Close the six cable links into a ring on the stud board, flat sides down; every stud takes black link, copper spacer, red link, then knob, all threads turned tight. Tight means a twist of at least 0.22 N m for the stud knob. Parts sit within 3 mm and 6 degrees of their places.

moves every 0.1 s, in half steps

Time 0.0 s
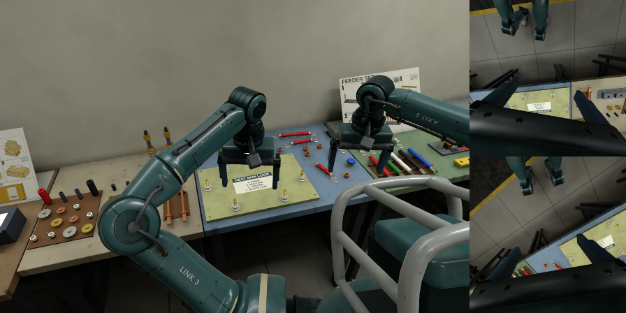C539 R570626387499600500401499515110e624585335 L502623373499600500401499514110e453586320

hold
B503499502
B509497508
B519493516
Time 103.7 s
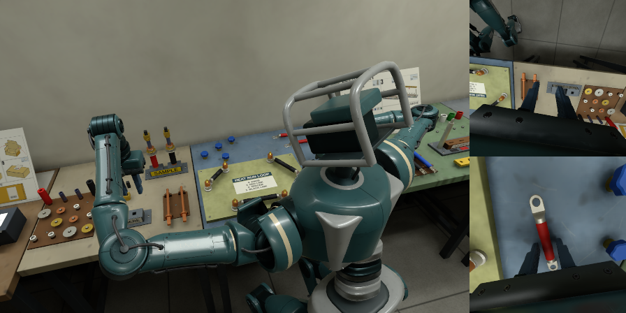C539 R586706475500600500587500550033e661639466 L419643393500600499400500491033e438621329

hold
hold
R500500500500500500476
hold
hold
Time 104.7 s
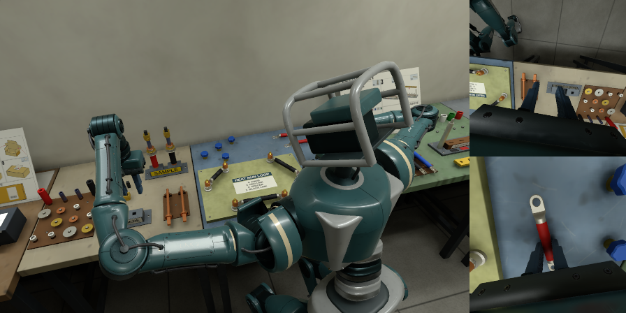C539 R587705474500600500587500550018e661639466 L419643393500600499400500491033e438621329

R492444491500494500500
R480426484500484500500
R470428476500464500500
R462448474500442500500
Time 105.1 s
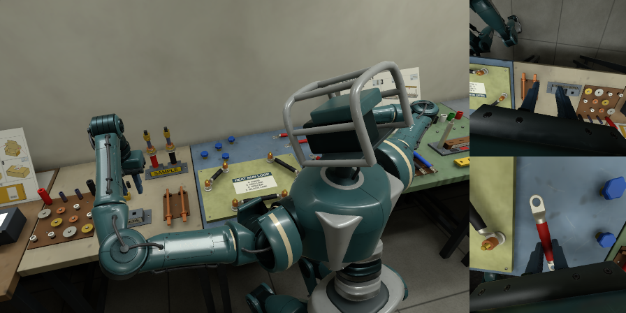C539 R583691471499600500579500561018e658635468 L419643393500600499400500491033e438621329

R458472473500430500500e458458527
R454484472500424500500
R454488472500424500500
R456490472498424499500
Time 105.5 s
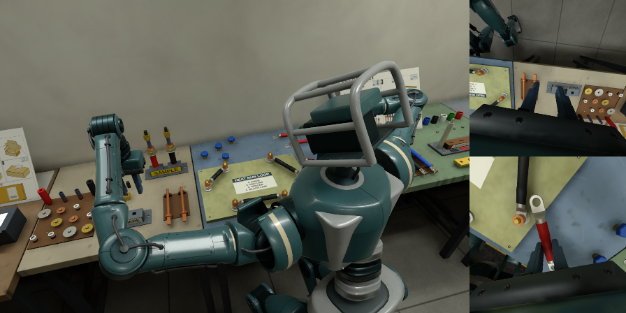C539 R573687465500600500536500593018e648627474 L419643393500600499400500491033e438621329

R456490474499424502500
R456490474499424502500
R454490472500424500500e442472520
R454490472500424500500
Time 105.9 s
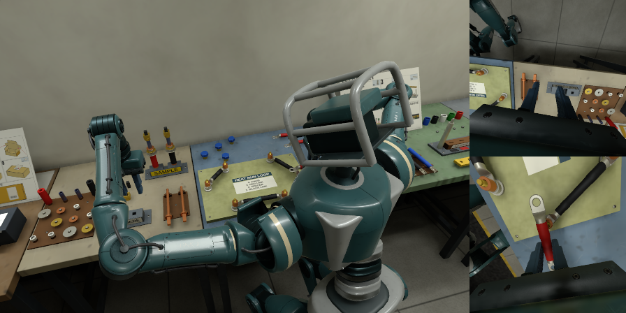C539 R564685459500600500481500598018e636622479 L419643393500600499400500491033e438621329

R454488474500424500500
R454488472500424500500
R452494471500432500500
R450500470500448500500e434486511
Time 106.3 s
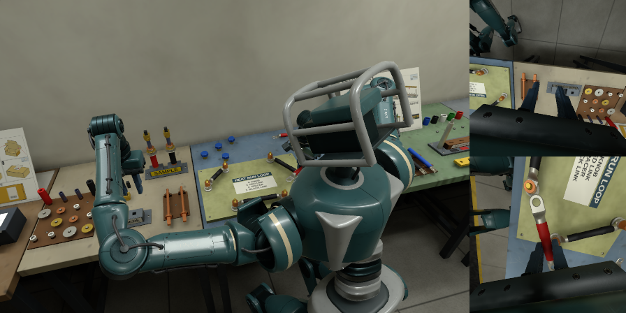C539 R554683453500600500432500574018e623619483 L419643393500600499400500491033e438621329

R461508476499468502500e446488505
R479516487e470500503
R493520496
R498516499500500500500
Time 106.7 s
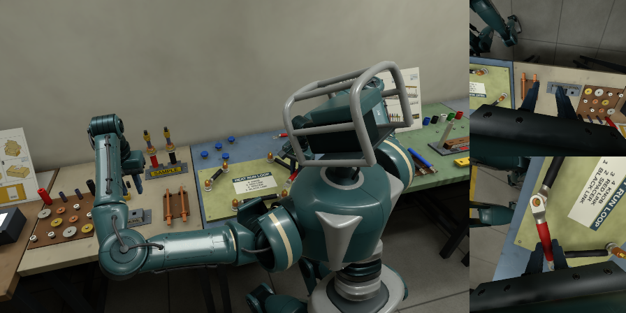C539 R548686449499600500423499563018e615618484 L419643393500600499400500491033e438621329

R500508500
R500504500
hold
hold
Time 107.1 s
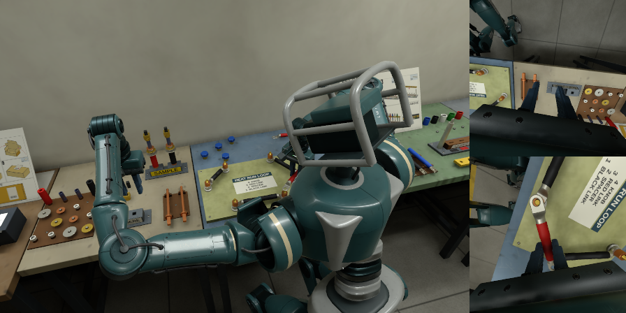C539 R548688450499600500422499563018e614619484 L419643393500600499400500491033e438621329

R500500500
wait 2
R501502498
R501506498
R500508500
R500510500
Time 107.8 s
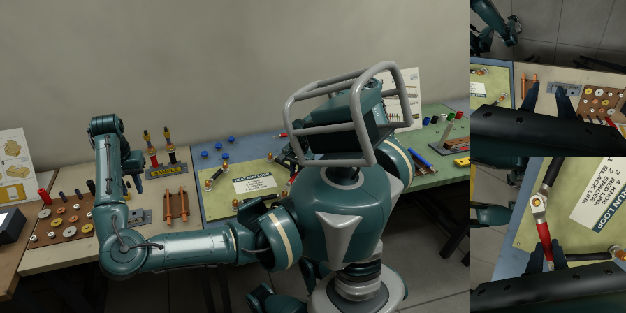C539 R548689449499600500422499563018e614619485 L419643393500600499400500491033e438621329

R500510500
R500510500
R500510500
R500510500
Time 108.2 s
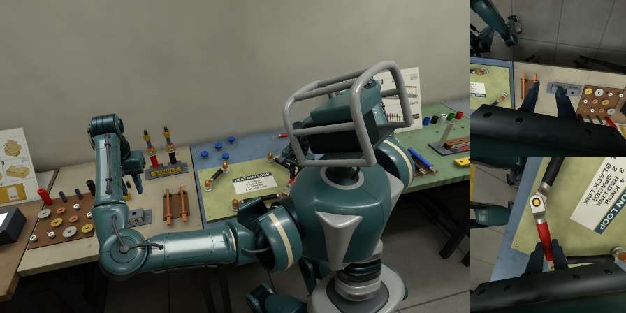C539 R548691449499600500422499563018e613621485 L419643393500600499400500491033e438621329

R500506500
R500502500
hold
hold
R500500500500500500515
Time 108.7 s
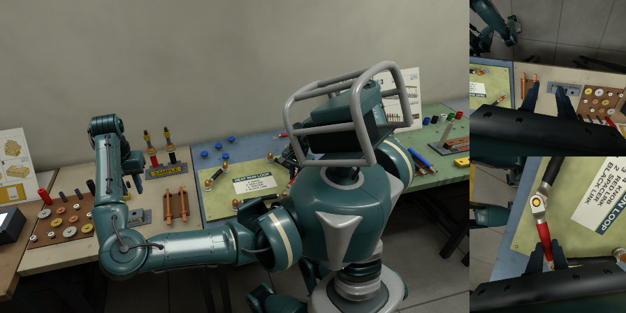C539 R548692449499600500422499563018e613621485 L419643393500600499400500491033e438621329

hold
hold
hold
hold
hold
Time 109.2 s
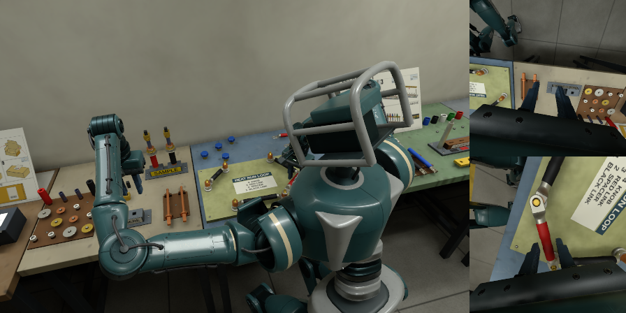C539 R548692449499600500422499563033e613621485 L419643393500600499400500491033e438621329

R499488502
R497466503
R495452517500502500500
R497450539
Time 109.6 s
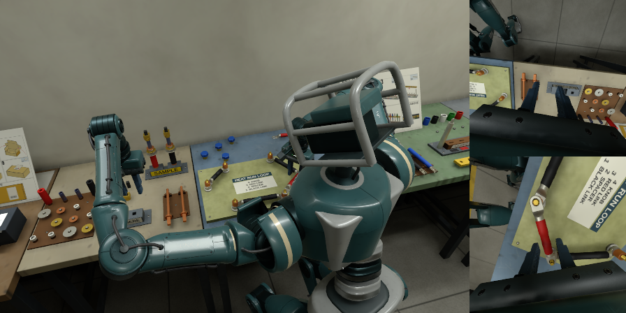C539 R548686451499600500423499563033e615619484 L419643393500600499400500491033e438621329

R503466568500508500500
R510494597500518500500e545512495
R515516617501528498500
R516522626500534500500
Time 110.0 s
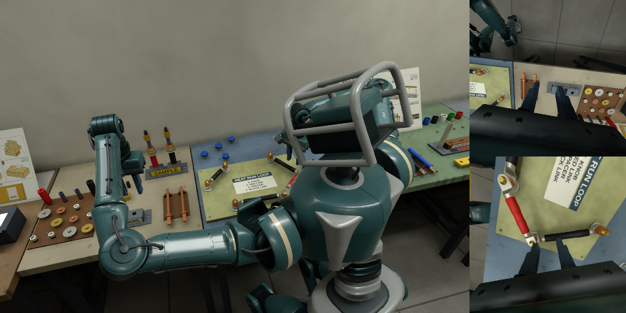C539 R549683470499600500431500572033e624621483 L419643393500600499400500491033e438621329

R516524626500538500500
R518526627500538500500
R516526628502538501500
R516524628502540499500e492512506
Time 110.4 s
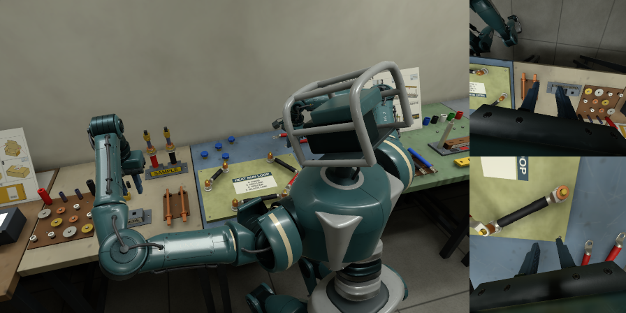C539 R553688497499600500453500588033e628627484 L419643393500600499400500491033e438621329

R516524626502540499500e479508508
R514524625502538501500
R514526627502536501500
R514524625502534501500
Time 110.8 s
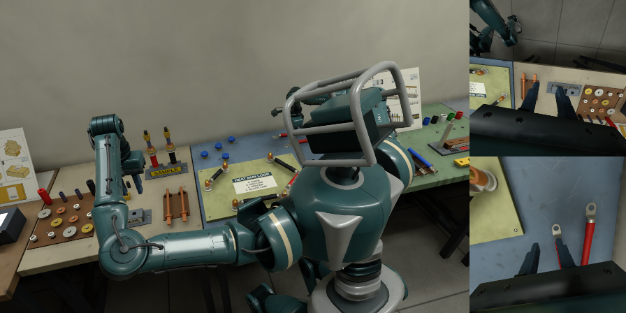C539 R556694524499600500480500598033e622630486 L419643393500600499400500491033e438621328

R513520610502526501500
R508516590502516501500
R504514564502508501500
R501516538
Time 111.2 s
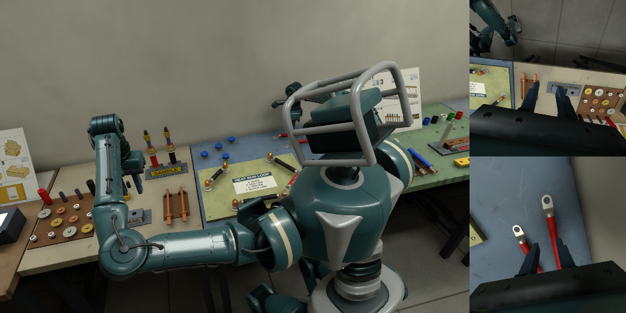C539 R559697544499600500494500600033e611635489 L419643393500600499400500491033e438621328

R499516518
R498514508
R499510504
R499506502
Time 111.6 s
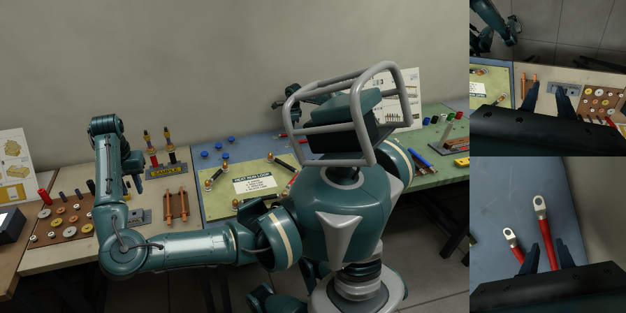C539 R559700546499600501494499600033e608637489 L419643393500600499400500491033e438621329

R500504500
hold
hold
hold
R498502499
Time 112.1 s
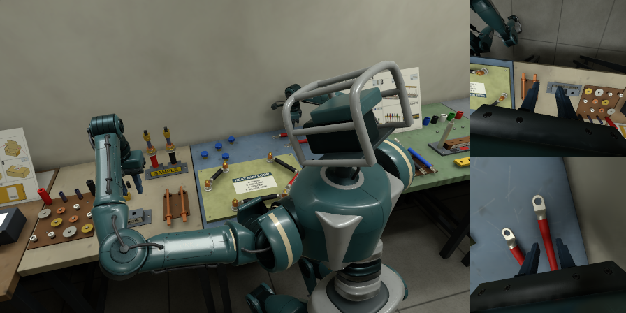C539 R559701546499600501494499600033e609637489 L419643393500600499400500491033e438621329

R498506499
R500508500
R500510500
R500510500
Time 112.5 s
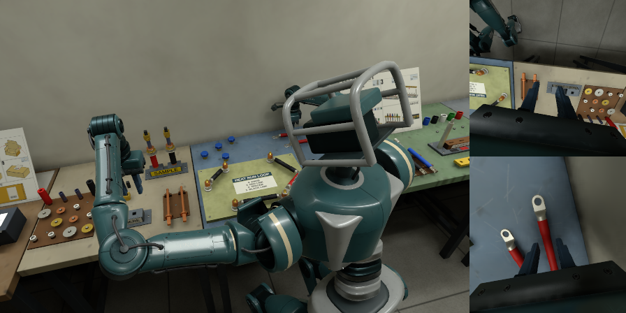C539 R559703546499600501494499600033e608638489 L419643393500600499400500491033e438621329

R500510500
R500510500
R500510500
R500510500
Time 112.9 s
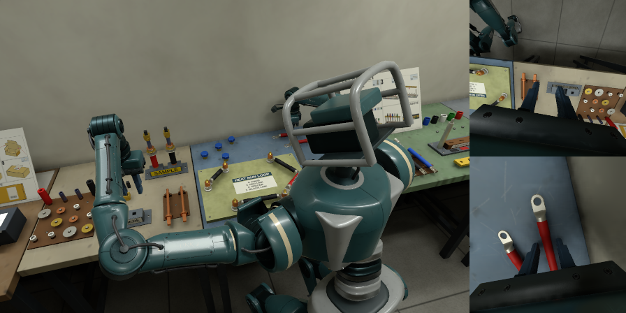C539 R559705546499600501494499600033e608639489 L419643393500600499400500491033e438621329

R500510500
R500508500
hold
hold
hold
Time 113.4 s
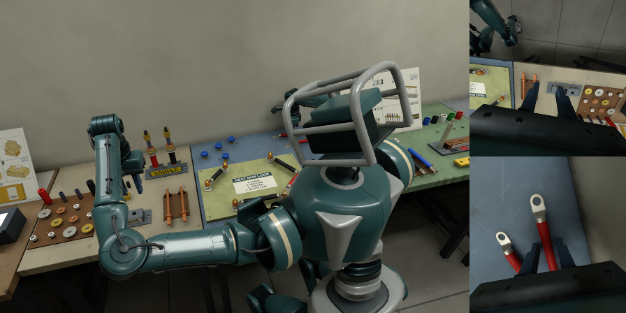C539 R559706546499600501494499600033e608639489 L419643393500600499400500491033e438621329

R500500500500500500476
hold
hold
hold
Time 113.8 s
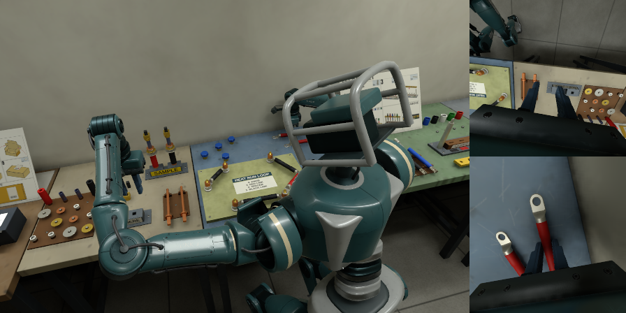C539 R559706546499600501494499600018e608639489 L419643393500600499400500491033e438621329

hold
hold
R499488498
R500466494
R489450480
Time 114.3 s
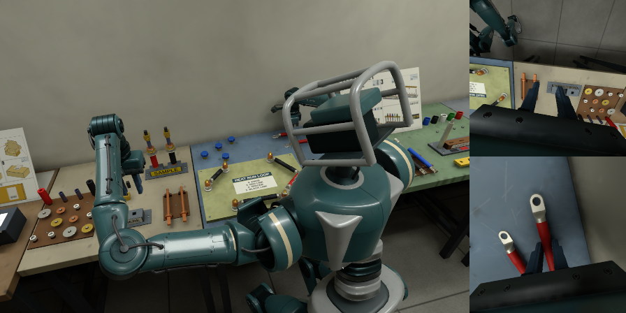C539 R559703546499600501494499600018e609638489 L419643393500600499400500491033e438621329

R468448459
R443458439498496499500e495466494
R423470423498494499500
R411478413500492500500
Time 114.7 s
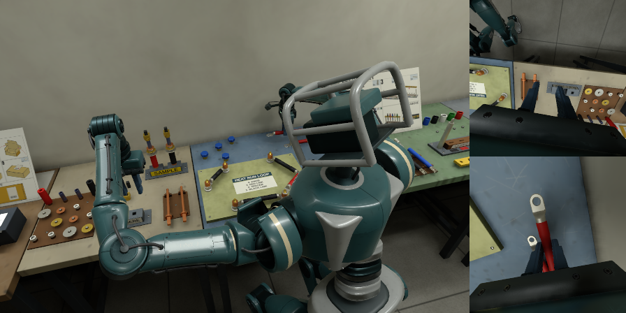C539 R548695534499600500492500600018e609632488 L419643393500600499400500491033e438621329

R408480410500490500500
R408480412500488500500
R409482412498490499500
R408480412500490500500e436480489
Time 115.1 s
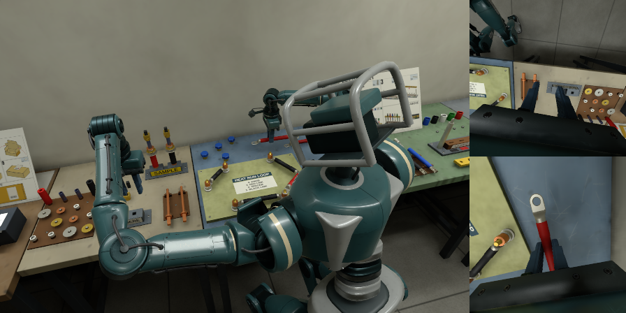C539 R529691515499600500484500599018e599628487 L419643393500600499400500491033e438621329

R408480412500490500500e431480486
R409480412500490500500e428484482
R411482413500490500500e425488478
R421484424500492500500e430490475
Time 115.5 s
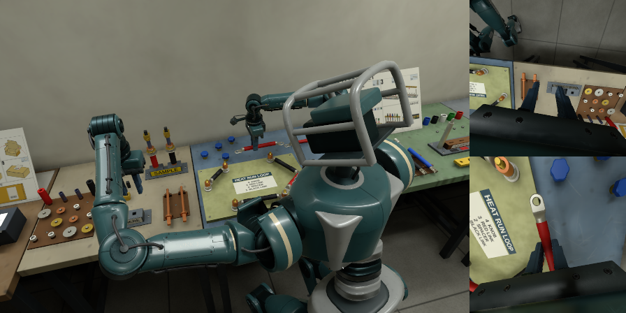C539 R509687496499600500477500597018e584625484 L419643393500600499400500491033e438621329

R435486439
R454492457
R473502473
R488508486
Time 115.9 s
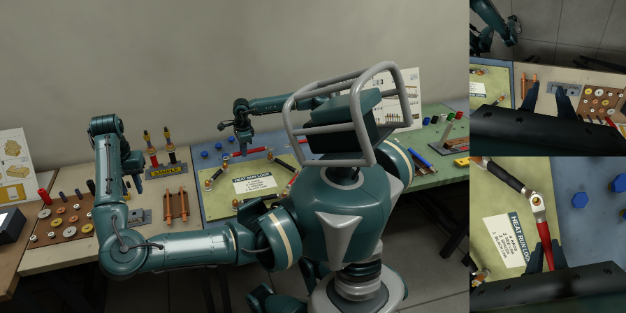C539 R498686485499600500475500597018e574624480 L419643393500600499400500491033e438621329

R495508494
R498508499
R500506500
hold
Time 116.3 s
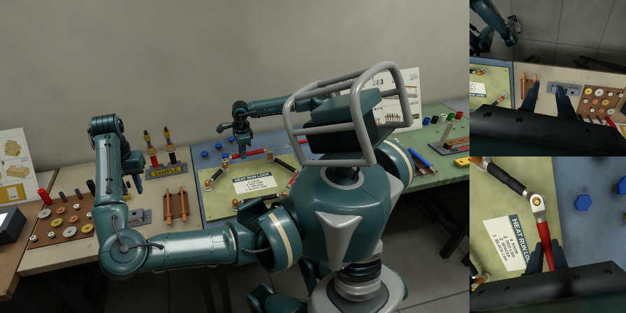C539 R498688485499600500475500597018e573625480 L419643393500600499400500491033e438621329

hold
hold
R500500500
R500506500
R500510500500498500500
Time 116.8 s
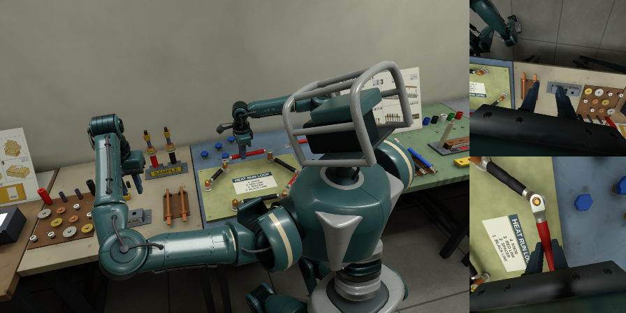C539 R498688485499600500475500597018e573625480 L419643393500600499400500491033e438621329

R500510500
R500508500
R500508500
R500510500
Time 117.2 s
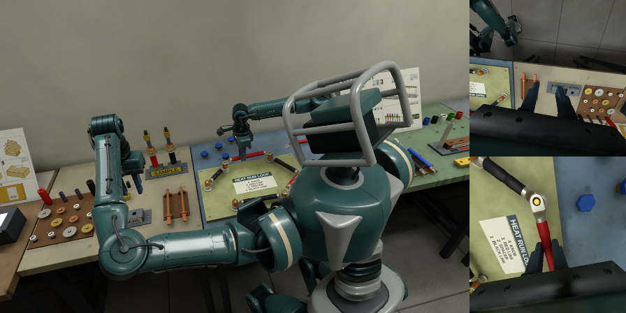C539 R498691485499600500475500597018e573627480 L419643393500600499400500491033e438621329

R502510501
R500508500
R500502500
hold
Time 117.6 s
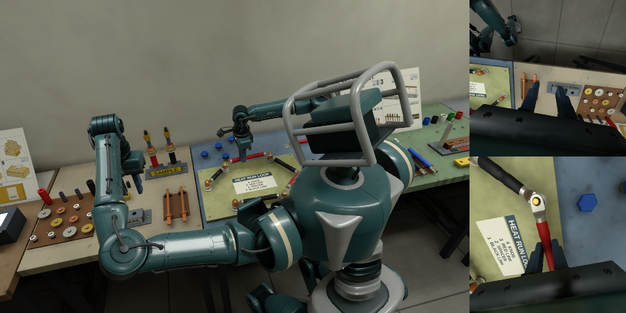C539 R498692485499600500475500597018e573627480 L419643393500600499400500491033e438621329

hold
R500500500500500500515
hold
hold
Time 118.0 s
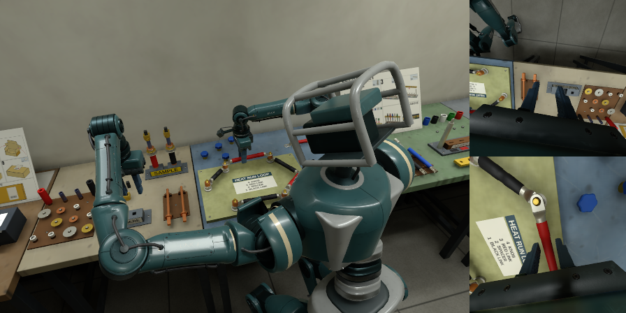C539 R498692485499600500475500597033e573627480 L419643393500600499400500491033e438621329

hold
R499488502
R501466504
R511450514
